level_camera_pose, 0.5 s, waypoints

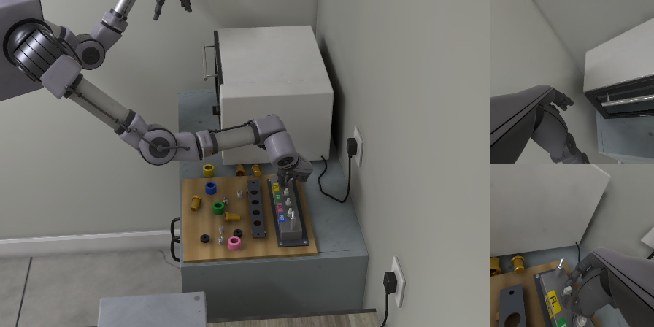R 111 1297 1671, -21 97 15, 71 5 71, 5, tips 16 32 124, 22 60 126, 5 45 62, -12 43 56, -28 41 50. L -240 1026 2212, 0 100 0, -82 0 -57, 96, tips 15 12 123, 26 -105 124, 5 -106 125, -16 -106 122, -40 -102 103. Base. Camera 1354, 0 59 80, 100 0 0
R528824668479597515571505571005t500500500i500500500m500500500r500500500l500500500 L440757803500600500418500443096t500500500i500500500m500500500r500500500l500500500 B500500500

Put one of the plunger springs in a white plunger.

R526820668479597515571505571010t499497500i500504500m500498508r500498507l500499504
